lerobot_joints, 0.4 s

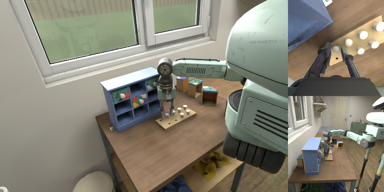R joints 68 93 -82 118 96 -96 80, 645 -65 49, 0 -1 -100, -49 -87 1, 30. Torso joints 573. Base. Camera 107 336 528, 78 -40 -48, -50 -86 -10
{"j1.pos": 67.9, "j2.pos": 93.2, "j3.pos": -81.9, "j4.pos": 118.4, "j5.pos": 96.4, "j6.pos": -95.9, "j7.pos": 80.4, "grip.pos": 25, "t1.pos": 572.8, "forward.pos": 0.0, "left.pos": 0.0, "turn_left.pos": 0.0}

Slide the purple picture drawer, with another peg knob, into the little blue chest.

{"j1.pos": 68.2, "j2.pos": 92.9, "j3.pos": -83.2, "j4.pos": 118.7, "j5.pos": 95.6, "j6.pos": -94.6, "j7.pos": 80.4, "grip.pos": 25, "t1.pos": 571.9, "forward.pos": 0.0, "left.pos": 0.0, "turn_left.pos": 0.0}
